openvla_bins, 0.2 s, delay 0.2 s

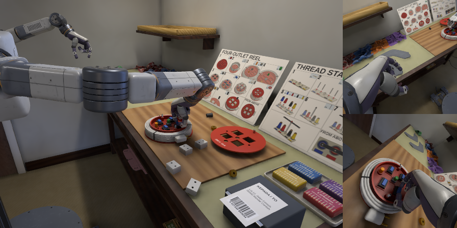R 28 42 876, -2 91 42, -44 -38 81, 8, tips 17 30 106, 18 62 107, 6 43 73, -10 40 64, -22 39 58. L -481 -317 1238, 10 99 3, -95 11 -30, 27, tips 15 -14 124, 21 -77 125, 6 -34 76, -9 -32 67, -20 -34 61. Base. Camera 1225, 0 -92 -39

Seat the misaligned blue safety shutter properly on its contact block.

128 128 128 128 128 128 0 128 128 128 128 128 128 128 128 127 128 128 127 128 129 127 128 128 128 128 128 128 71 128 128 128 128 128 128 128 128 128 128 128 128 128 128 128 128 128 128
